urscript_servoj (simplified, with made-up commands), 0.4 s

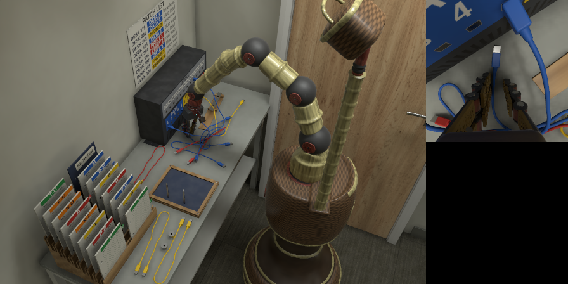R joints 20 24 29 91 1 27 20, 623 -208 824, 17 -5 -98, -65 -75 -7, 22. Torso joints 166. Camera 166 1292 2308, 15 -69 -71, -98 -22 0
servoj([0.3433, 0.4129, 0.5020, 1.5799, 0.0241, 0.4653, 0.3570])
rq_move(213)
set_torso([0.166])

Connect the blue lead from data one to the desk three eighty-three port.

servoj([0.3291, 0.4397, 0.4945, 1.5424, -0.0893, 0.4610, 0.5525])
